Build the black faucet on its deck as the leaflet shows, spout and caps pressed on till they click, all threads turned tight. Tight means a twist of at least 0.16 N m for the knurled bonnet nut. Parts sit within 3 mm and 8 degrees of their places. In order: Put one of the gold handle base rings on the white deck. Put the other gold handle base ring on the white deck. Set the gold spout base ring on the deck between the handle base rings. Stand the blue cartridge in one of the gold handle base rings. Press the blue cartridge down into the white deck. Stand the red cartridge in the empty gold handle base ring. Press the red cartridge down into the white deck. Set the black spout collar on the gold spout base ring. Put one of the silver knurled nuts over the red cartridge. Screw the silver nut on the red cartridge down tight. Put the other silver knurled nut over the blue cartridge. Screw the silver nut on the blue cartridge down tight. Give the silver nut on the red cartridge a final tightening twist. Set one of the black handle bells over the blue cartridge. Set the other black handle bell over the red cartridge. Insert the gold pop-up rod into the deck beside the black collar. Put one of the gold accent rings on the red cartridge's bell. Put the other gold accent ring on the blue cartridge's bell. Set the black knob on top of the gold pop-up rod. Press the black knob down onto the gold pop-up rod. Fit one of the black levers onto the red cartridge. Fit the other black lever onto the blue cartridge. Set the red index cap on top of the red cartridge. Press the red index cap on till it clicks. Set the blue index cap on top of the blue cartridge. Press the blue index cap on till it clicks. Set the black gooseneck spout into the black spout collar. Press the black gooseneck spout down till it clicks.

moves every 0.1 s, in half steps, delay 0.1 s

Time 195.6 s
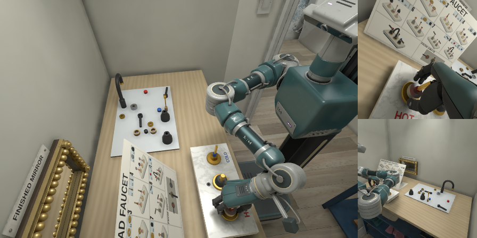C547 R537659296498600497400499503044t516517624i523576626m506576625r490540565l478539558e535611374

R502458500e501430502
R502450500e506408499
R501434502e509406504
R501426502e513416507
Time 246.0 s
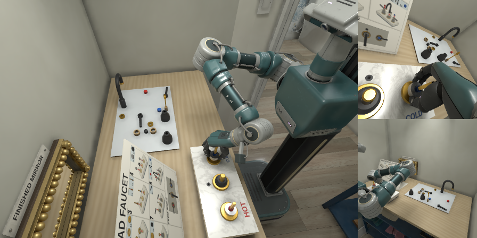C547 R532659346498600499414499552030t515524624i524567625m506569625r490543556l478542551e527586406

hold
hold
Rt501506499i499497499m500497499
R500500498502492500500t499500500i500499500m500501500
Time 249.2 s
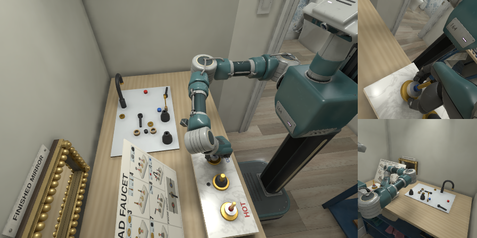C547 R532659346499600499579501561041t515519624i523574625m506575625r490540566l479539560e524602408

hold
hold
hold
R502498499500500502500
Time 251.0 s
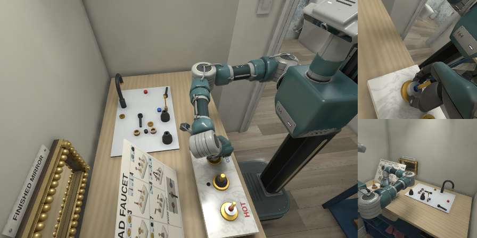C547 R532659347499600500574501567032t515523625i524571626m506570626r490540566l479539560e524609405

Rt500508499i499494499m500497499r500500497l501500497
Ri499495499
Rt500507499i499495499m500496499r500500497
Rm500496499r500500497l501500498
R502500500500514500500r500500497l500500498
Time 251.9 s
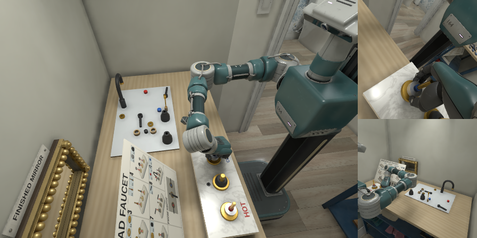C547 R532659347498600500592502539031t515524624i524570625m506570625r490540560l479539554e523610412

R502500499498616500500
R504500499498616500500e510500605
R504500499498614500500t502508499r499501499l500501499
R505500497498612501500t502509498
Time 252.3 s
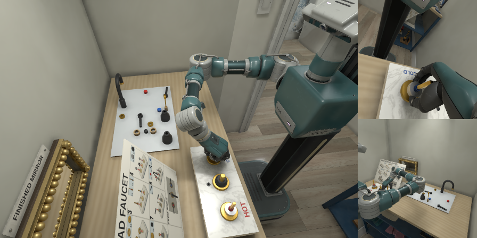C547 R532659347498600500592501460031t514523624i524569625m506569625r491541558l479540552e524611431

R503500497498608501500t503511498i500496499m500496499l500501499e522474581
R502500499498602500500t503512498r500501499
R505500497498592500500e519450543
R505502497498584501500i499495500r500501499
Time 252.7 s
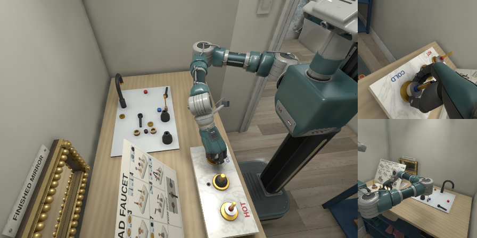C547 R531659347499600500539501408030t514523624i524569625m506569625r490542557l478541551e528605448

R505502497500578502500r500501499e509466514
R505502497500578500500i499496499e502494500
R503502497500582500500
R503502497500588502500
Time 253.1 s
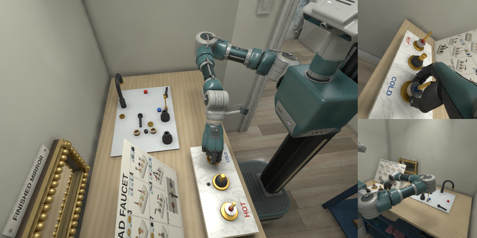C547 R532659347499600500483500401030t514523624i524569626m506569625r490543556l478541551e530599451

R503500497500596502500
R501500496500602502500
R501500494500608502500t505511498i499495499m500495498
R501500494501614502500e474502383
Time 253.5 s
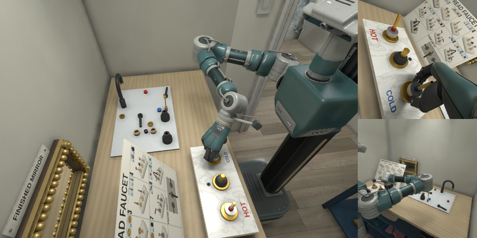C547 R532659347500600499426499432030t514524624i524569625m506569625r490543556l478541551e527600443

R501500494501616502500e482498375
R501498496501616502500e500460370
R501498496501616502500e514420380
R501498496503608503500e528404389
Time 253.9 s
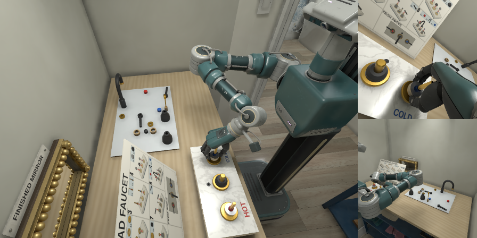C547 R532659347500600498400500505030t514524624i523569625m506569625r490543556l478541551e524598420

R500498498503572503500e522438431
hold
R499498498
hold
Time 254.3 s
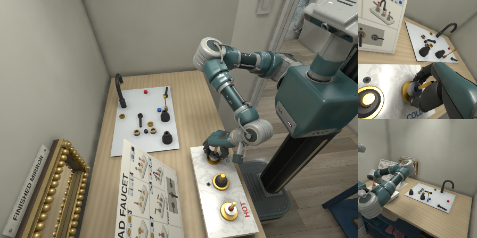C547 R532659347499600499416500554030t515524624i523570625m506569625r490543556l478541551e527585406

Rt503508498i500495499m500496499
R499500498501500502500t501503500i500498500m500499500
R499500498501494502500t500499500i500501500m500501500
R499500498502456500500t500499500i500502500m500502500
R500500498504414501500t500499500i500503500m500502500e499480557
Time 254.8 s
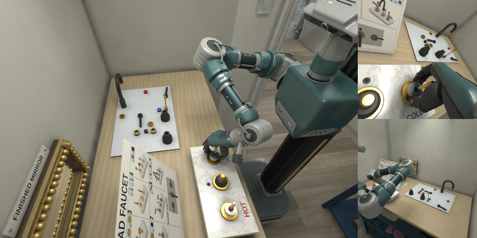C547 R532659347499600499415500553032t515523625i523570625m506570625r490543556l478541551e527585406

R502500500502390500500t500498500i500503500m500502500
R502500500502384500500t500498500m500502500e502486603
R502500500502384500500t500498500
R502498499502386500500m500501500r500498502l500499502e514500616
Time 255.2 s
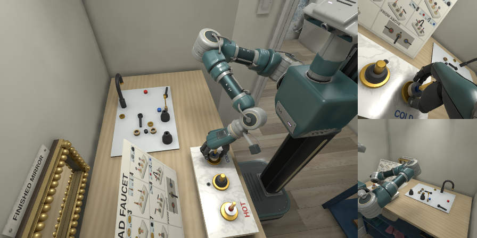C547 R532659346500600499401499488037t515521625i523573625m506572625r490543556l478541551e527582421

R502500499502390500500m500501500r500498506l500499503
R502500499502394500500r500500505l501497504e523494587
R500500500500408500500m500501500r500499503l501499505e524476555
R499498498500426500500r500500502
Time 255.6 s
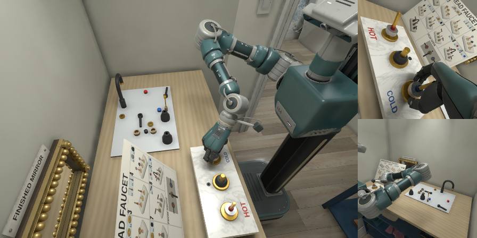C547 R532659347499600501438500422039t515519625i523574625m506574625r490541561l478540554e530582441

R499500498500438500500r500500502l500500503
R500500498500442498500r500500502
R500498498500442500500r500500502l500500502e494528515
R501498496500440500500r500500502e482576525
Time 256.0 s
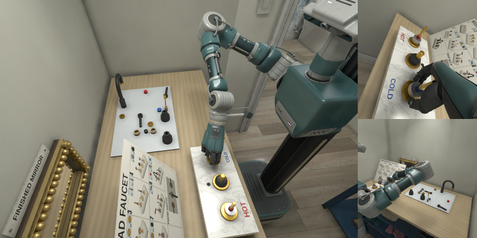C547 R532659347499600500481500402040t515519625i523574625m506574625r490541563l478539558e533577445

R502500499500440500500r500500502e477608521
R502500499500436500500e478612513
R502498499500420500500r500499501e477614484
R503500497502402500500
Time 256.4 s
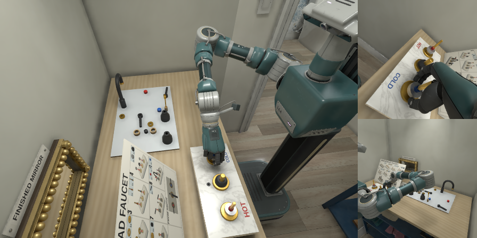C547 R532659347498600500523500403040t515519625i523574625m506574625r490541565l478539560e529594449

R503500497502390500500
R503498497502386500500
R502498499502384500500e481520399
R502500499502384500500
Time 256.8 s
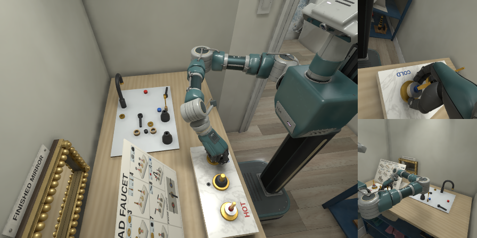C547 R532659347498600500582501442040t515519625i523574625m506574625r490540566l478539560e525609436

R500500498502384500500e492494393
R500500498504384501500e499486399
R500500498503384503500e506446405
R500500500503390503500e512424414
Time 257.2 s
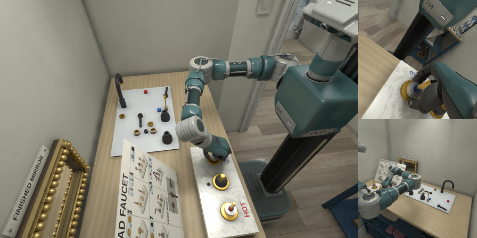C547 R532659346500600499598500520040t515519625i523574625m506574625r490540566l478539560e523609416

R500498500503426503500e511442443
R500500500501468502500
hold
hold
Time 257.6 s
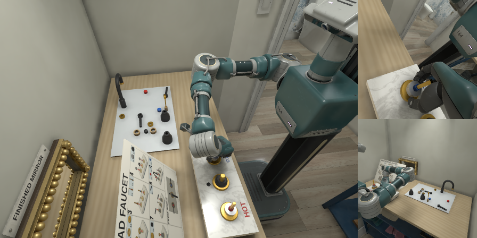C547 R532659346499600499574501567040t515519625i523574625m506574625r490540566l478539560e525599405

R502500500502500500500
hold
hold
Re497526503
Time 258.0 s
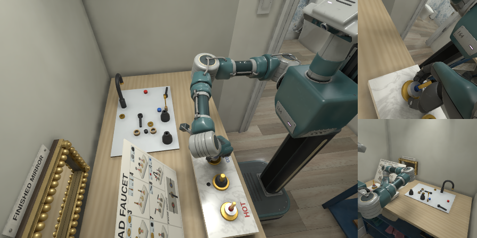C547 R532659347499600500574501567040t515519625i523574625m506574625r490540566l478539560e525599404

R502498499e495550503
hold
Re497538503
hold
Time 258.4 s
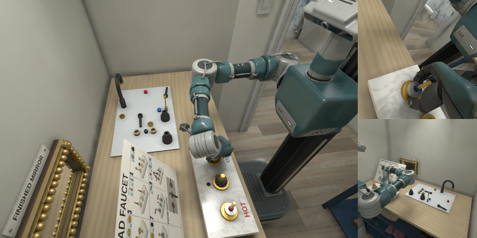C547 R532659346499600500574501567040t515519625i523574625m506574625r490540566l478539560e524605405

hold
hold
hold
Rt500504500i500497500m500497500
Rt500506500i500495500m500495500
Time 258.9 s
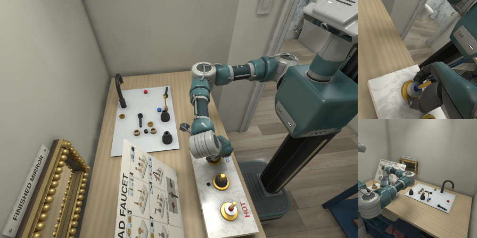C547 R532659347499600500574501567040t515519625i523574625m506574625r490540566l478539560e524608405

hold
Rt500505500i501500500m500495500
Rt500504499i500498499m500498499
Rt501512497i499494498m500495498r500501498l501500498
Rt501517495i499490498m500492497r500500497
Rt501513497i499493499m500493498r500500497l501500497
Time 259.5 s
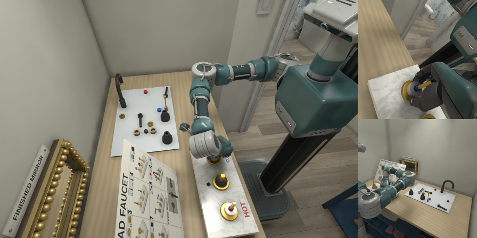C547 R532659347499600500574501567031t515525624i524570625m506571625r490540566l479539559e524608405

Rt501513497i499492499r500500497
Rm500493498r500500497l501500497
R502500499500510500500t501514496r500500497e498496508
R502500499498550501500t501515496i499492498r500500497l500500498
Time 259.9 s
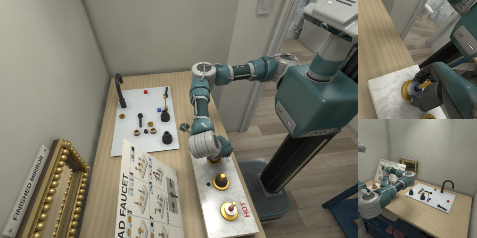C547 R532659347499600500574501567030t515525624i524570625m506570625r490540562l479539556e524608405

R502500499498590501500m499492498r500500497l500500498e492500562
R504500501498610500500t501516496i498491498l500500498
R504500499498614500500r499501498l500501498e496502594
R504500499498614500500t502517495
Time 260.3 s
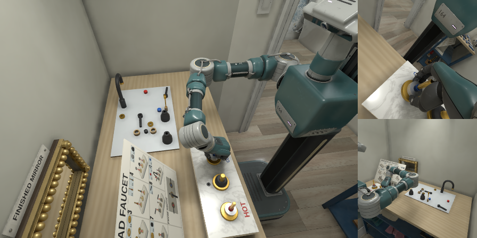C547 R532659347498600500598502522029t515525624i524570625m506569625r491540558l479539553e523608415

R504500499498614501500t502520494i499491498m500492497l500501499e509498603
R505500497498614501500r500501499l500501499
R505500497498614501500e521476595
R503502497498610500500r500502499l500501499
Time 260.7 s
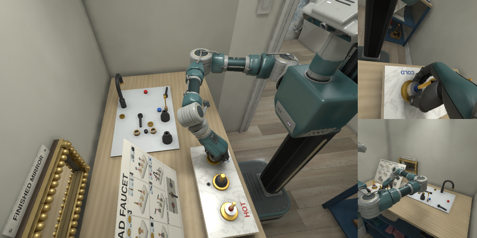C547 R532659347498600500583502444029t515525624i524569625m506568625r490541557l478541552e524608436

R503502497498604500500e523454567
R503500497498592501500
R503502497498580501500e517438523
R503502497500572502500
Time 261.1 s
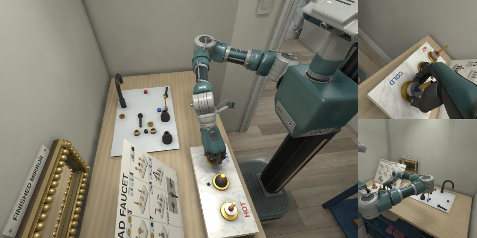C547 R532659347499600500525500403029t514525624i524568625m506568625r490543556l478542551e529599449

R503502497500572502500e506474501
R503502497501574502500t506521495e497506497
R500502498500578502500
R501500496500584502500
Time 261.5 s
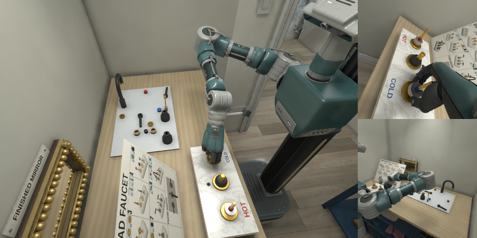C547 R532659347499600500475500403029t512525624i524568625m506569625r490543556l478542551e530593450

R501500496500594502500
R499500496500604502500e477500414
R497500497501614504500t511520495m500490497
R499500496501616504500
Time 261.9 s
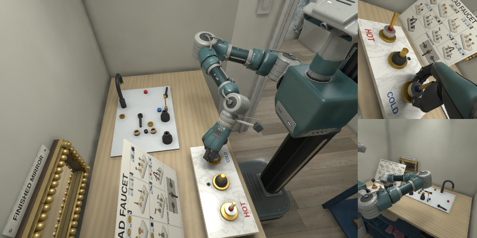C547 R532659347500600499422500437028t508526624i524568625m506570625r490543556l478542551e527594440

R499498496501618502500t516520494i497490497m500492497e489508374
R501498496501616502500e502474379
R501498496501616502500e520432379
R500498500503598503500e528422406
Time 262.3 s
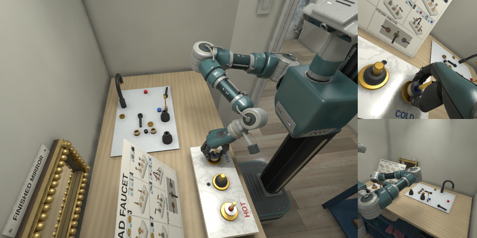C547 R532659346500600498401500512029t513525624i524568625m506570625r490543556l478542551e524593417

R501498504501556502500t504518495i498492498m499489497
Rt498514496m499487496
R506498510502504500500t495511497
hold
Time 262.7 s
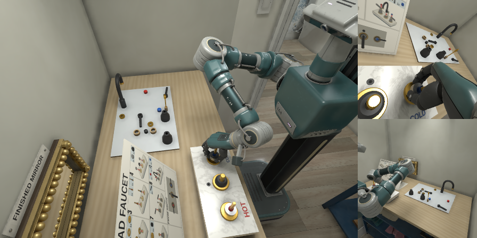C547 R531659345498600499416499554021t524532623i523565624m507571625r490543556l478542551e528584404

Rt493512497
R506498510502512499500
R506498510500540498500t491512497i500496499e495524486
R508498510500550500500e491542486
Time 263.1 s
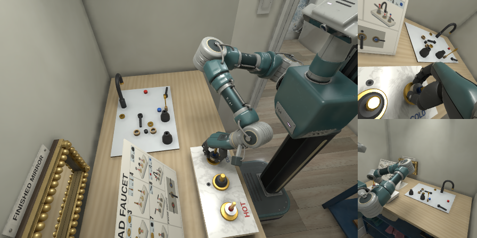C547 R531659345498600499418499557022t523530623i523564624m507570625r490543556l478542551e528584404

R508500508502532500500e492536492
R508500508t493515495i499497499
R508500508502502499500
hold
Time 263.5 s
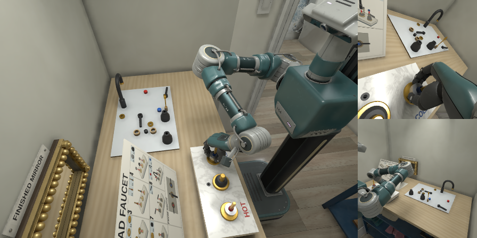C547 R531659345498600499433499574024t520529624i524564624m507571625r490543556l478542551e527589401

R508500508502508499500e496518501
R508500508500524498500e492540498
R510500509500530498500t493515495i499498500e492542498
R510500509
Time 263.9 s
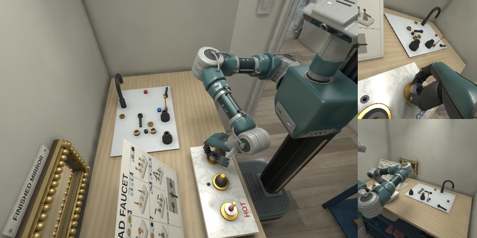C547 R531659345498600499439500579024t518528624i524564624m507571625r490543556l478542551e526592401

R510500509502506499500
R511500507
hold
R509500506502502499500
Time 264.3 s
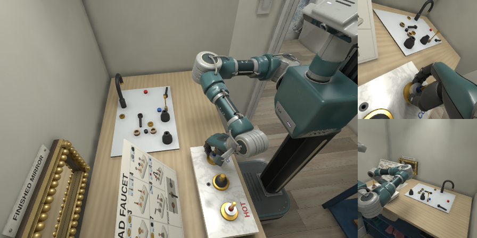C547 R531659346498600499446500584026t517527624i524566625m507571625r490543556l478542551e526595401

R509500506500510498500e500500498
R514502503503516497500e520436478
R513502507503522497500e548366460
R508500508502524499500e557368458
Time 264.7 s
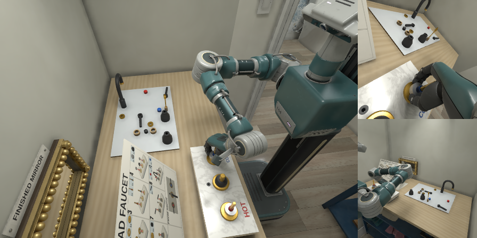C547 R531659346498600499451500587026t516527624i524566625m507571625r490543556l478542551e527591399

R508500508500524498500e547416466
R506502508500522498500e540444468
R506502508500522498500e540452468
R507502506500524498500e538460468
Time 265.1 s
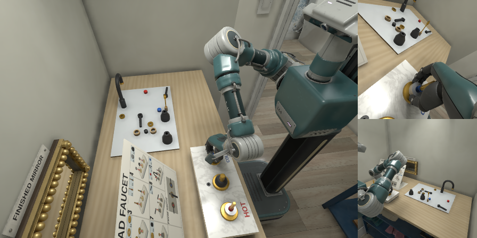C547 R531659346498600499466500594028t515526624i524566625m507571625r490543556l478542551e538570391

R509502506500524498500e534470471
R509500506500520498500e529478474
R509500506500512498500t501519495m499488496e516490483
hold
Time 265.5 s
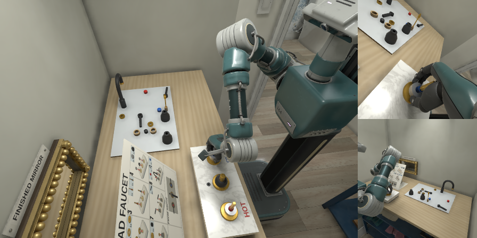C547 R531659346498600499481500598028t512525624i524567625m507570625r490543556l478542551e545562385

hold
Rt501514497i499496499m500492497
Rt500504499i500499499m500498499
Rt500499500i500501500m500501500
Ri500502500m500502500
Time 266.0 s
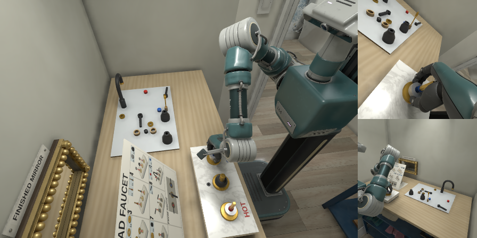C547 R531659346498600499484501599029t513524624i524567625m507570625r490543556l478542551e546562385

Rt499499500i500502500m500502500
R502502500t499499500i500502500m500503500
Rt499497499i500504500m500503500
Rm500502500
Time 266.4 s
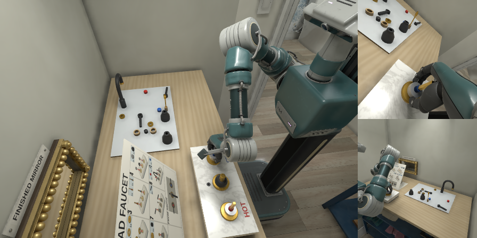C547 R532659346499600499484500599035t513521624i524570625m507573625r490543556l478542551e546562385

Ri500502500
Rt501499500i500502500m499500500r500500503l500498504
R502498500500490500500t502500501r500499504l500499503e495504505
R502500500502452500500r500498507l501498506e473518529
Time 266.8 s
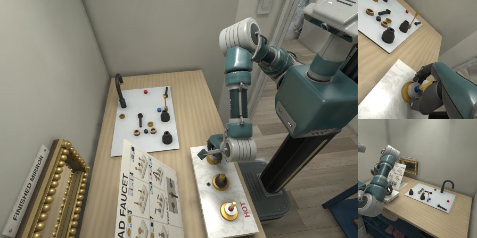C547 R532659346499600499483500599040t512519624i524573625m507575625r490543557l478541552e546562385

R502500500502414499500r500499504l501500503e446540557
R502500500500394498500r500501503l500500503e430562578
R502498499500392500500t501500500r500500502l500500502e432574587
R502500499500392502500r500500502e449562587
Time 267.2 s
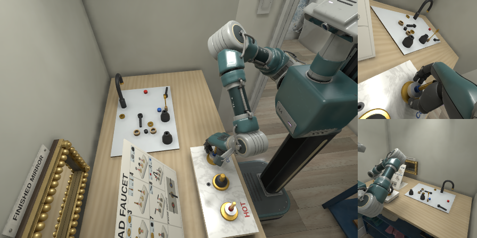C547 R532659347500600500438500578040t514519624i524574625m506575625r490541563l478540557e537569394

R500500498500392502500
R500498498500392500500r500499501l501500501
R502498499502400500500r500499501
R502500499500438500500
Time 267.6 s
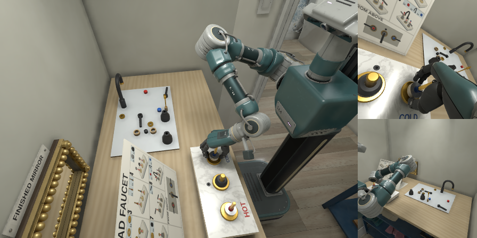C547 R532659347499600500401499514040t515519624i524574625m506575625r490541565l478540559e530576412

R502500499500476500500r500500501
hold
hold
Rt500504500i499497500m500497500
